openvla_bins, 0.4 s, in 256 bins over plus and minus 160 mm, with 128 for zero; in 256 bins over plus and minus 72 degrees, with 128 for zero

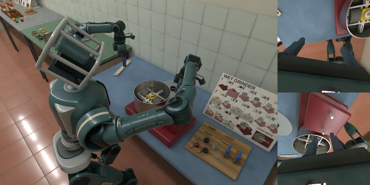R 203 7 996, -21 71 68, -19 65 -74, 38. L -105 -203 1170, 3 76 65, 32 61 -73, 110. Base. Camera 952, -4 -76 -65

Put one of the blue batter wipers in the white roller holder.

169 154 97 126 111 105 88 128 128 128 128 128 128 255 128 128 128
